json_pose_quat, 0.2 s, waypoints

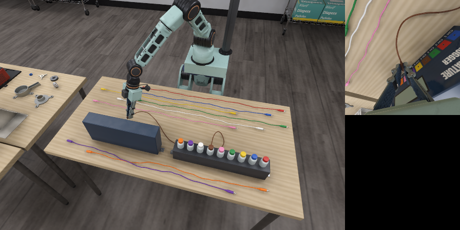R 526 -312 99, 23 -18 -96, 60 80 0, 11. Base. Camera 1171 133 936, -63 -19 -75, -26 96 -3
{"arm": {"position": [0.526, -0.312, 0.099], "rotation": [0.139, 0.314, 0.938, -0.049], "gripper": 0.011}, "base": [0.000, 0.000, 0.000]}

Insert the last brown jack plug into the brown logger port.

{"arm": {"position": [0.525, -0.290, 0.095], "rotation": [0.143, 0.234, 0.961, -0.036], "gripper": 0.000}}
